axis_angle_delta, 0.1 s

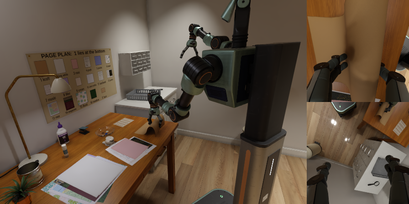R 692 -274 518, 10 13 -99, 46 88 16, 126, tips 0 -75 146, 12 74 147, -12 74 147. L 572 184 47, 0 0 -100, -84 -54 0, 58, tips 0 41 149, 12 -34 150, -12 -33 150. Base. Camera -435 744 640, 83 -46 -33, -50 -86 -6

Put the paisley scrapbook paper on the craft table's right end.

right position: 0.0 0.0 0.0
left position: 0.0 -0.1 0.5; gripper: 12.5; thumb: 0.0 3.3 -0.3; index: 0.0 -3.6 -0.3; middle: 0.0 -3.8 -0.3
base: 0.0 0.0 0.0
